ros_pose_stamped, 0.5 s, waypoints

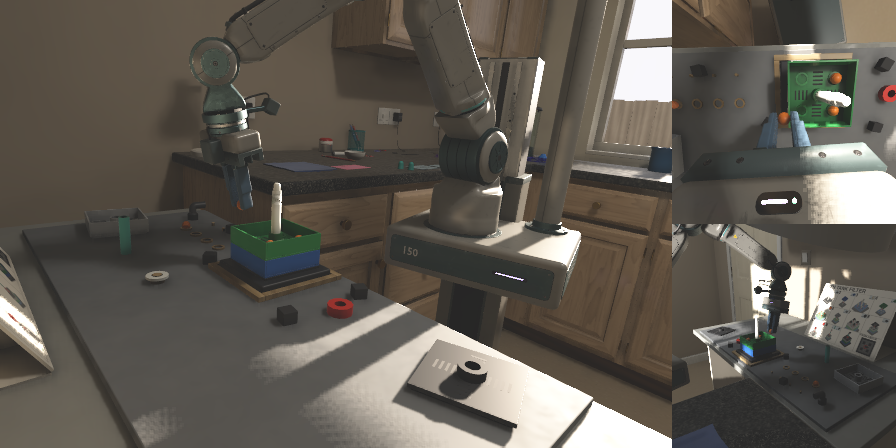R 458 -269 134, -22 4 -98, 18 98 0, 18. Camera 965 258 295, -81 -53 -26, -56 83 7
pose: {position: {x: 0.4575, y: -0.2692, z: 0.1340}, orientation: {x: -0.091, y: -0.990, z: -0.010, w: 0.110}}
gripper: {position: 0.0176}

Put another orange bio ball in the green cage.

pose: {position: {x: 0.4666, y: -0.2373, z: 0.1098}, orientation: {x: -0.122, y: -0.986, z: -0.017, w: 0.113}}
gripper: {position: 0.0138}
